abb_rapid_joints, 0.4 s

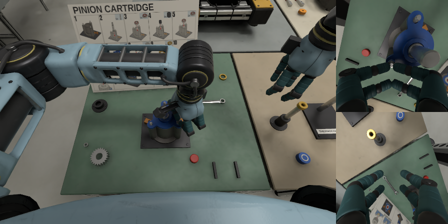R joints 93 78 -76 126 101 -103 -100, 371 -295 217, 1 1 -100, -86 51 0, 34, tips 19 -25 131, 19 25 131, -19 25 131, -19 -25 131. L joints 82 8 -87 105 -97 94 123, 338 -58 106, 0 0 -100, 89 45 0, 4, tips 19 9 109, 19 -11 109, -19 -7 109, -19 7 109. Torso joints 661. Base. Camera 119 -4 544, 49 -1 -87, -3 -100 0
T_ROB_R: MoveAbsJ [93.3,78.0,-75.9,125.6,100.7,-103.2,-100.2], vmax, fine, tool0;
T_ROB_R: g_MoveTo 33.7;
T_ROB_R: Set_thumb [18.7,-25.0,130.7];
T_ROB_R: Set_index [18.6,25.0,131.2];
T_ROB_R: Set_middle [-18.6,24.7,131.1];
T_ROB_R: Set_ring [-18.6,-24.8,130.6];
T_ROB_L: MoveAbsJ [82.1,8.3,-87.4,105.3,-97.1,93.5,123.3], vmax, fine, tool0;
T_ROB_L: g_MoveTo 3.8;
T_ROB_L: Set_thumb [18.6,9.2,108.9];
T_ROB_L: Set_index [18.6,-10.8,108.8];
T_ROB_L: Set_middle [-18.6,-7.1,108.9];
T_ROB_L: Set_ring [-18.6,6.8,109.1];
Set_torso [661.1];
Set_base [0.0,0.0,0.0];

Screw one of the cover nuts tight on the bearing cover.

T_ROB_R: MoveAbsJ [93.3,77.9,-75.9,125.5,100.7,-103.2,-100.2], vmax, fine, tool0;
T_ROB_R: g_MoveTo 33.4;
T_ROB_R: Set_index [18.6,24.9,131.3];
T_ROB_R: Set_middle [-18.6,25.0,131.2];
T_ROB_R: Set_ring [-18.6,-24.3,130.5];
T_ROB_L: MoveAbsJ [83.3,7.8,-88.7,107.0,-96.2,92.6,90.1], vmax, fine, tool0;
T_ROB_L: g_MoveTo 0.0;
T_ROB_L: Set_thumb [18.7,-2.5,98.8];
T_ROB_L: Set_index [18.6,8.7,92.9];
T_ROB_L: Set_middle [-18.6,9.5,92.9];
T_ROB_L: Set_ring [-18.6,-10.6,93.2];
